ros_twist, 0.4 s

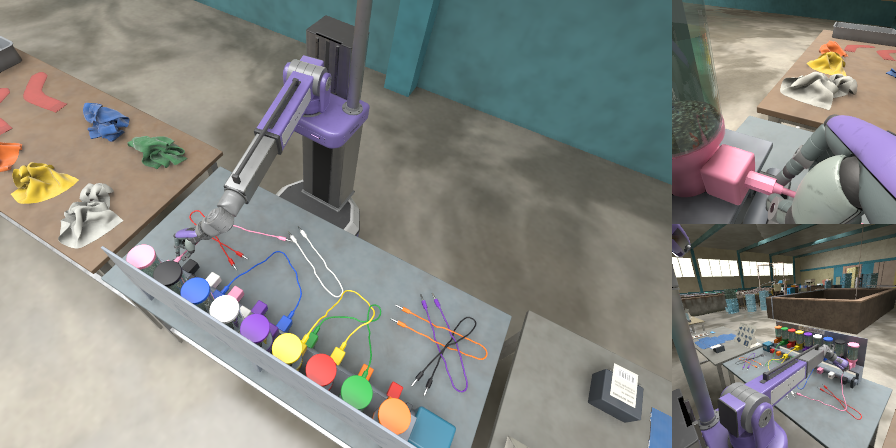R 853 28 155, 54 2 -84, 4 -100 1, 0, tips 15 38 121, 16 62 122, 7 34 79, -9 30 72, -17 31 64. Base. Camera 1132 762 1309, -50 -26 -83, -53 84 6

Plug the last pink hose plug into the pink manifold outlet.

twist: {linear: {x: -0.069, y: -0.017, z: 0.061}, angular: {x: 0.00, y: 0.01, z: 0.12}}
gripper: {position: 0.010}
thumb: {thumb_x: 0.000, thumb_y: -0.002, thumb_z: -0.001}
index: {index_x: -0.002, index_y: 0.005, index_z: -0.001}
middle: {middle_x: -0.001, middle_y: 0.003, middle_z: 0.012}
ring: {ring_x: 0.000, ring_y: 0.003, ring_z: 0.010}
little: {little_x: 0.000, little_y: 0.000, little_z: 0.004}
cmd_vel: {linear: {x: 0.001, y: 0.000}, angular: {z: 0.000}}
